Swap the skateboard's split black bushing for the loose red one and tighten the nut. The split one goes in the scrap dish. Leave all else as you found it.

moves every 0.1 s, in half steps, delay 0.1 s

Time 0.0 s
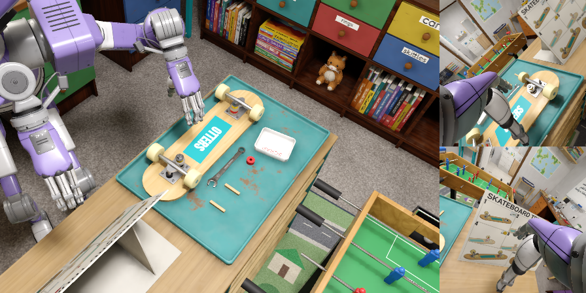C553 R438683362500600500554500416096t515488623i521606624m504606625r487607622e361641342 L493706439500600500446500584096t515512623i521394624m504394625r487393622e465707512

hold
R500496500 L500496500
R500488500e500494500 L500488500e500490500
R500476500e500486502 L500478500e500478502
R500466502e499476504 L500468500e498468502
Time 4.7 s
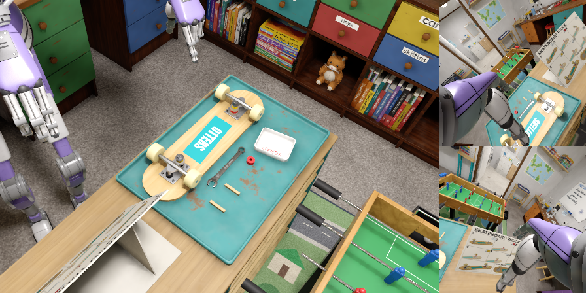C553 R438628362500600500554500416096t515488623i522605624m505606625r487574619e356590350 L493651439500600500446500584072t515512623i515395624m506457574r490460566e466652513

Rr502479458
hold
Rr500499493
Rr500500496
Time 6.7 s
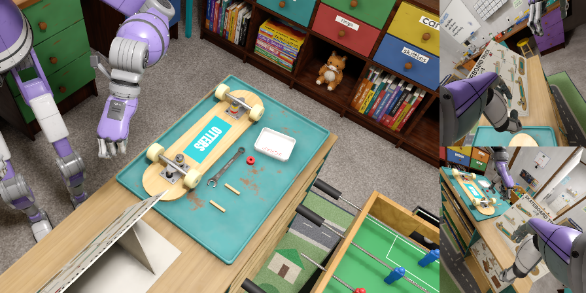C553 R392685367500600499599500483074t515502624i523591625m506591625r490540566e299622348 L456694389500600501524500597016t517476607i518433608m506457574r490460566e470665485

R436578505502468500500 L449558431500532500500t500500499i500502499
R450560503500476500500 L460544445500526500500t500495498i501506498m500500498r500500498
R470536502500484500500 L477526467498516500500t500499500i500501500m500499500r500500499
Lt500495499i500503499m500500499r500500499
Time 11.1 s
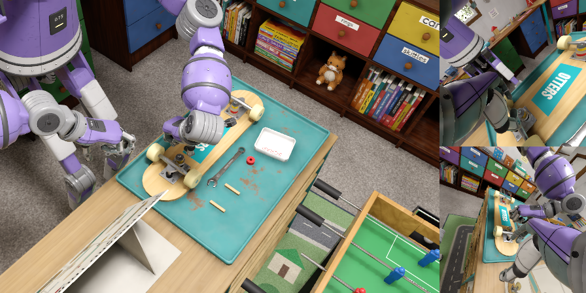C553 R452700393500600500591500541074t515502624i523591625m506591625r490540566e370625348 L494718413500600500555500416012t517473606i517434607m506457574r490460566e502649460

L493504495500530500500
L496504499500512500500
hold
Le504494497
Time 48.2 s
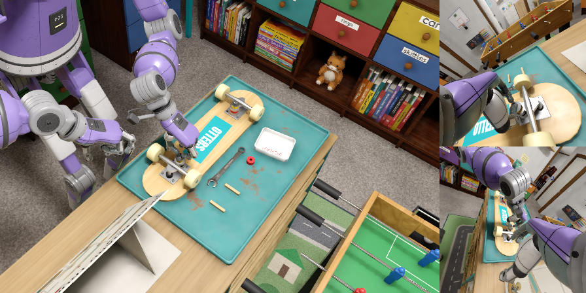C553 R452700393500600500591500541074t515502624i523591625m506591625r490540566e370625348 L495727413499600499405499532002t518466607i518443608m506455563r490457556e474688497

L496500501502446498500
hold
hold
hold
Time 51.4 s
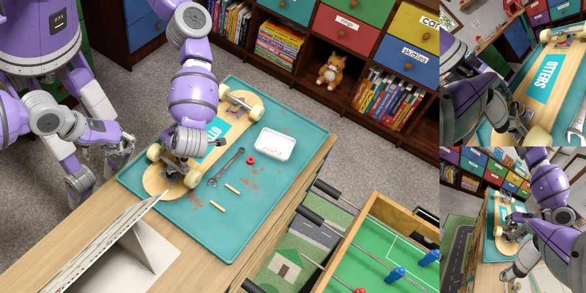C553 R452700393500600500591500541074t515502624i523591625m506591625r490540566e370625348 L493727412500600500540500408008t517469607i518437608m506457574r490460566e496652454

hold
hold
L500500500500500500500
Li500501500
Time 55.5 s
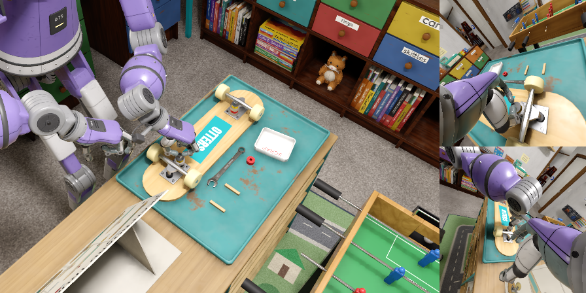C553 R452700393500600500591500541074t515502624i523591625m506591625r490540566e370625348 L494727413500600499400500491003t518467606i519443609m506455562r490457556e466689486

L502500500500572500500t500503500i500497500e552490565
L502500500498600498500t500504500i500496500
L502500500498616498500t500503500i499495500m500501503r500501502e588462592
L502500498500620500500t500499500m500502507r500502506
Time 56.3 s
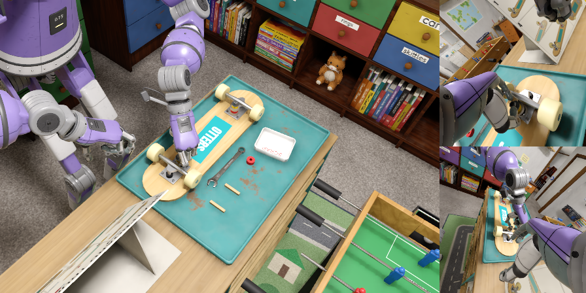C553 R452700393500600500591500541074t515502624i523591625m506591625r490540566e370625348 L495728413500600501474499597008t518469606i518436608m506457571r490460563e494675510

L499498496498602502500m500500502
L501498496498598502500
L503496495498598502500
L499498496498600502500m500499501
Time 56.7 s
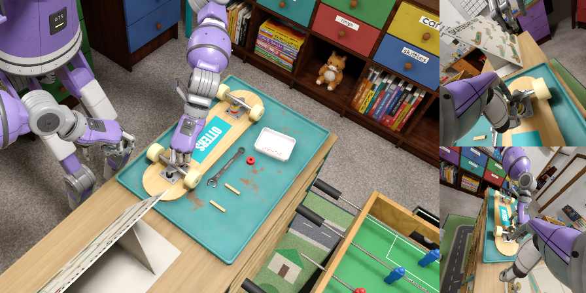C553 R452700393500600500591500541074t515502624i523591625m506591625r490540566e370625348 L495728412501600501542499591007t518469606i518436608m506457574r490460566e508661505

L497498494500610502500
L495498495500614502500
L495496497500616502500
L494498499500622502500
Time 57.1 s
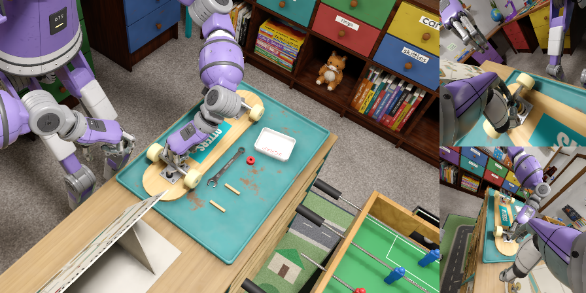C553 R452700393500600500591500541074t515502624i523591625m506591625r490540566e370625348 L495728412500600500593500536008t518469606i518436608m506456574r490460566e509659489

L494498499502622500500
L494498499502622500500
L496498501502620498500e457472401
L498498502502620498500
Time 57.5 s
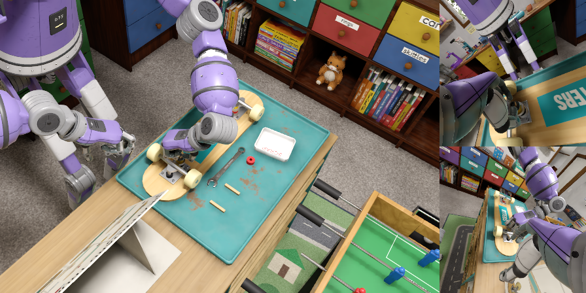C553 R452700393500600500591500541074t515502624i523591625m506591625r490540566e370625348 L493728412499600500589500454008t518469606i518436608m506456574r490460566e502655466

L501498504502620498500
L500498502502586500500
L500498500502542498500
L500498500502510498500
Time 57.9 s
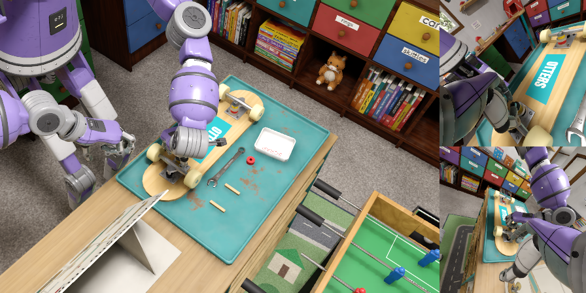C553 R452700393500600500591500541074t515502624i523591625m506591625r490540566e370625348 L493727412499600500539500408008t518469606i518436608m506456574r490460566e496651454

L500500500
L500500500500500500500
hold
hold
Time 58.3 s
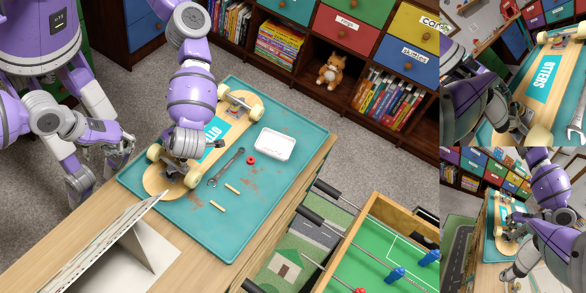C553 R452700393500600500591500541074t515502624i523591625m506591625r490540566e370625348 L493727412500600500538500407008t518469606i518436608m506456574r490460566e495651454

Lt500499500i500501500
L500500500500498500500t500495500i501505500
L500500500500492500500
L500500498500484500500i501505500
L500500500500468500500t500503500i500505500
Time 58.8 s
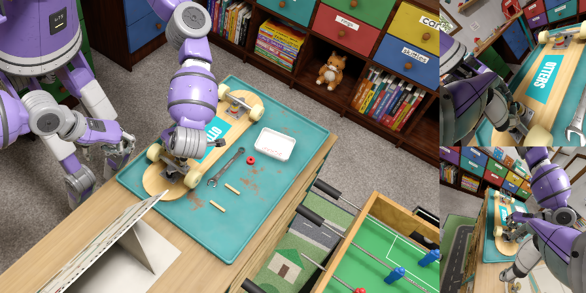C553 R452700393500600500591500541074t515502624i523591625m506591625r490540566e370625348 L493727412500600500541500409003t518466607i519441608m506456574r490460566e495651454

L500502500500450500500i500503500e512502514
L502502498500424500500t500499498i500502498m500500499
L503500495500402500500t501495497i501504497m500500497r500500498
L503500495498390500500t501492496i502507495r500500497
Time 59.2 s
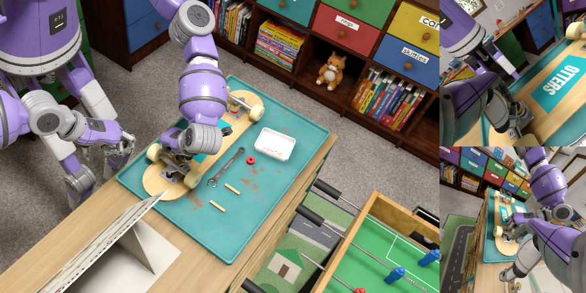C553 R452700393500600500591500541074t515502624i523591625m506591625r490540566e370625348 L493727412500600501575500433003t518467606i518442608m506456574r490460566e498652457

L504500497498388500500m500500497e544520593
L506500499498386500500t500493497i501509496m500500497r500500497
L506500501500388500500m500500497r500500497
L506500501500390500500m500500497
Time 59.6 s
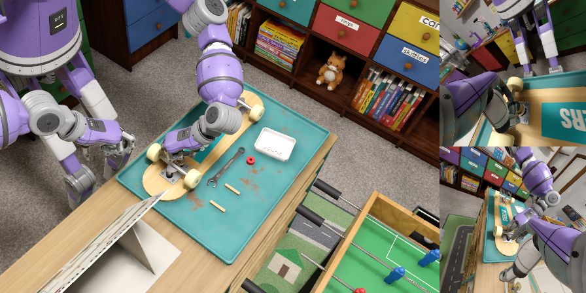C553 R452700393500600500591500541074t515502624i523591625m506591625r490540566e370625348 L494727412500600501600500506002t518466606i518442608m506456570r490460562e506656474

L506500501498388500500m500500497r500500497e516512611
L507500503498386500500
L505502503498388500500m500500497r500499497e496514596
L503502504498392502500e466546586
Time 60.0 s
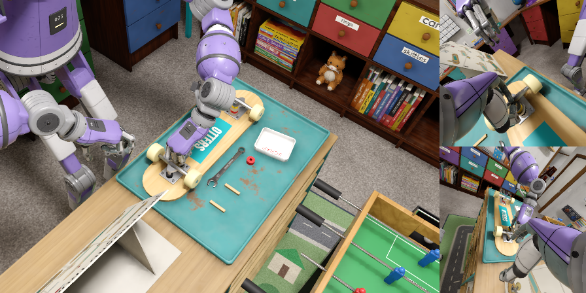C553 R452700393500600500591500541074t515502624i523591625m506591625r490540566e370625348 L495727412500600501567499575001t518466606i518442608m507456567r490460558e509659495

L503500504498394500500m500500497e438572572
L503502506498390500500m500499498r500499499
L501502504500390498500
L501500504500388498500
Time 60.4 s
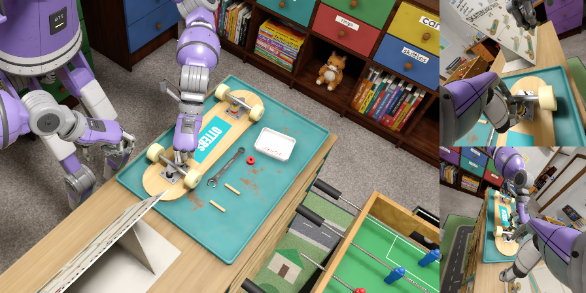C553 R452700393500600500591500541074t515502624i523591625m506591625r490540566e370625348 L495727412499600500497500600002t518466606i518442608m507455563r490459557e500670509

L501500504500392498500r500498499
L501500504499426496500
L500500502499466496500
hold
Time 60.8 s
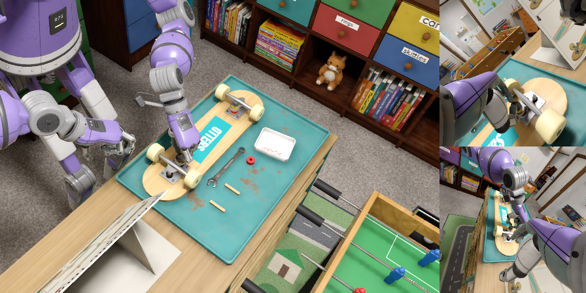C553 R452700393500600500591500541074t515502624i523591625m506591625r490540566e370625348 L495727413499600500440500580002t518466606i518443608m507455563r490456555e484683509

hold
L500500500500500500500t500494497i502507496
Lt500498499i501503499
Lt500501500i500499500
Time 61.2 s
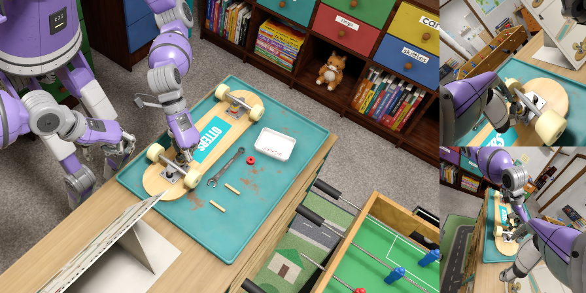C553 R452700393500600500591500541074t515502624i523591625m506591625r490540566e370625348 L495727413500600500440500580002t518466606i519443608m507455563r490456555e483683508

hold
Lt500503500i499497500
Lt500504500i499495500m500500502r500501502
Lt500507502i499492500m500501505r500502505
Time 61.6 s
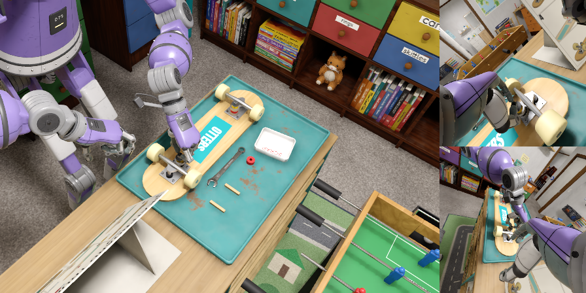C553 R452700393500600500591500541074t515502624i523591625m506591625r490540566e370625348 L495727413500600500440500580005t518468606i518441608m507455563r490456555e483683508

Lt499504500m500500506r500503506
Lm500500506r500502507
Li500499499m500500506r500501505
L500498500m500501505r500500504
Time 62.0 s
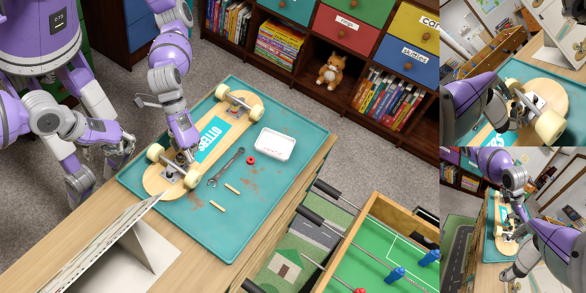C553 R452700393500600500591500541074t515502624i523591625m506591625r490540566e370625348 L495727413500600500440500580013t517473606i517434608m507456570r490460563e483683508

L500486500
L500470502
L511462517500510500500
L526464537500524500500
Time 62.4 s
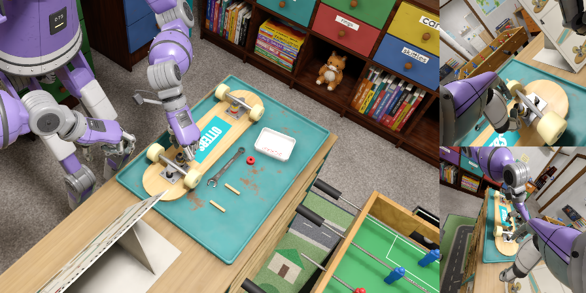C553 R452700393500600500591500541074t515502624i523591625m506591625r490540566e370625348 L495723413500600499440500580013t517473606i517434607m507457574r490459566e484683508

L543474558502540500500
L551486573502550500500
L557490583500554500500
L554492581498552502500
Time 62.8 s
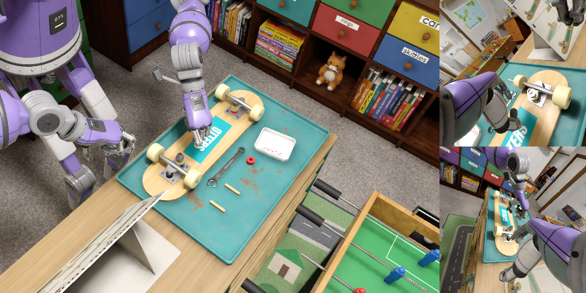C553 R452700393500600500591500541074t515502624i523591625m506591625r490540566e370625348 L504719426501600500466500594013t517473606i517434607m507457574r490459566e493674521

L546492566500542502500
L533494546500528502500
L518498524500516502500
hold
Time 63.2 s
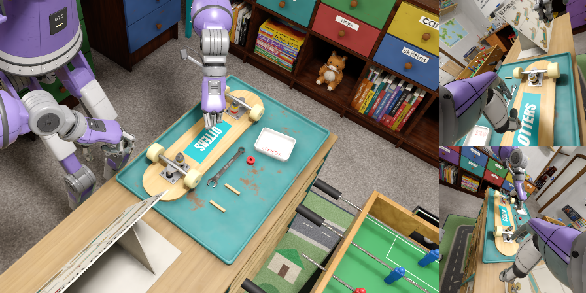C553 R452700393500600500591500541074t515502624i523591625m506591625r490540566e370625348 L512717438500600500492500600013t517473606i517434607m507457574r490459566e501659534

hold
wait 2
R500500502502502502500
R501498508508504503500
R502498514515508504500
